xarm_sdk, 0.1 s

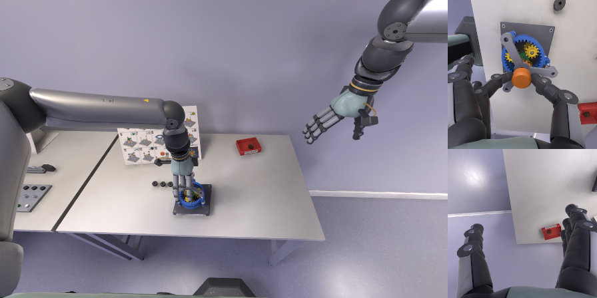R 528 -327 396, 0 0 -100, 0 100 0, 126, tips 0 -75 145, 23 74 147, 0 74 147, -23 74 147. L 494 154 173, -4 1 -100, 100 -1 -4, 25, tips 0 21 145, 23 -80 144, 0 -21 146, -23 -77 145. Base. Camera 136 0 744, 68 2 -73, 2 -100 0
right.set_servo_cartesian([528.1, -327.3, 396.1, -180.0, -0.1, 179.9])
right.set_gripper_position(850)
right.move_thumb(0.0, -75.3, 145.1)
right.move_index(23.0, 73.7, 146.7)
right.move_middle(0.0, 73.7, 146.7)
right.move_ring(-23.0, 73.7, 146.7)
left.set_servo_cartesian([494.3, 154.0, 172.5, -177.9, -0.4, 89.5])
left.set_gripper_position(168)
left.move_thumb(0.0, 21.5, 144.6)
left.move_index(23.0, -80.1, 144.3)
left.move_middle(0.0, -21.1, 146.2)
left.move_ring(-23.0, -77.2, 145.2)
base.move(0.0, 0.0, 0.0)

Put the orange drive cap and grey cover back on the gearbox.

right.set_servo_cartesian([528.2, -326.6, 396.3, -179.9, -0.1, 179.9])
right.move_index(23.0, 73.6, 146.8)
right.move_middle(0.0, 73.6, 146.8)
left.set_servo_cartesian([493.2, 151.3, 170.8, -177.8, -0.2, 89.5])
left.set_gripper_position(71)
left.move_thumb(0.0, 12.8, 141.6)
left.move_index(23.0, -78.1, 145.4)
left.move_middle(0.0, -6.0, 141.1)
left.move_ring(-23.0, -77.4, 145.1)
base.move(0.1, -0.1, 0.0)
